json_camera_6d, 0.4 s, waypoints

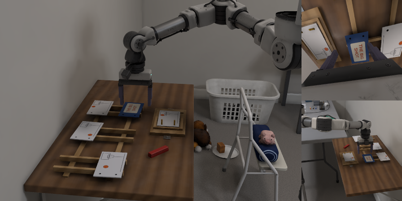R -55 5 1358, 0 92 39, -99 -5 10, 91. Base. Camera 604, 1 -92 -39
{"arm": {"position": [-0.055, 0.005, 1.358], "rotation": [-0.109, 0.384, -0.917, -0.994, -0.045, 0.099], "gripper": 0.091}, "base": [0.000, 0.000, 0.000]}

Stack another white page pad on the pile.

{"arm": {"position": [-0.189, -0.008, 1.398], "rotation": [-0.108, 0.384, -0.917, -0.994, -0.054, 0.095], "gripper": 0.091}, "base": [0.000, 0.000, 0.000]}
